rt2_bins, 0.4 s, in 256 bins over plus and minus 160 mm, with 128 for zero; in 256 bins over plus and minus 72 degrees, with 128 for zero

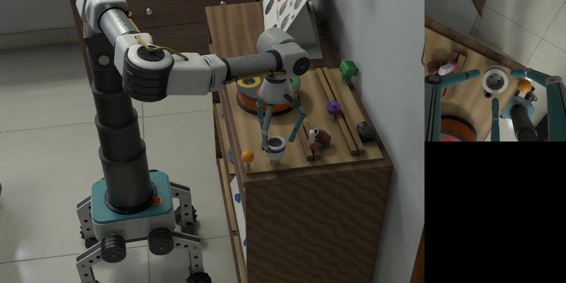R 436 -428 96, 0 0 -100, -99 11 0, 71, tips 0 -42 200, 36 21 199, -36 21 199. Base. Camera 113 -1674 1174, 9 76 -64, 99 -16 -5

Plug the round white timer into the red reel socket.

0 128 128 117 128 128 128 151 128 128 128 128 128 128 128 128 128 128 128 128
